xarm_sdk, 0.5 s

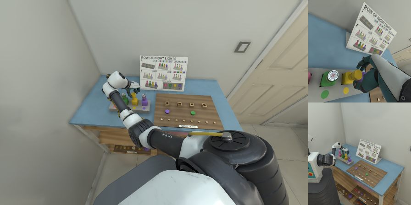R 602 -198 148, -1 1 -100, 43 -90 -1, 38, tips 15 20 124, 24 74 125, 6 73 125, -10 40 63, -22 40 56. Base. Head -32 49. Camera 60 -43 680, 56 -34 -76, -52 -85 0
arm.set_servo_cartesian([602.0, -197.6, 147.6, -179.3, 0.2, 25.8])
arm.set_gripper_position(340)
arm.move_thumb(14.7, 20.2, 124.3)
arm.move_index(24.2, 73.7, 125.3)
arm.move_middle(6.1, 73.5, 125.1)
arm.move_ring(-10.2, 40.1, 63.1)
arm.move_little(-21.9, 39.7, 55.5)
base.move(0.0, 0.0, 0.0)
head.move(-31.5, 48.9)

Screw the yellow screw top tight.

arm.set_servo_cartesian([601.1, -199.6, 148.4, -179.5, 0.0, 88.5])
arm.set_gripper_position(342)
arm.move_thumb(14.6, 19.8, 124.3)
arm.move_index(24.2, 73.6, 125.4)
arm.move_middle(6.0, 72.8, 125.0)
arm.move_ring(-10.2, 40.1, 66.1)
arm.move_little(-20.9, 38.7, 58.5)
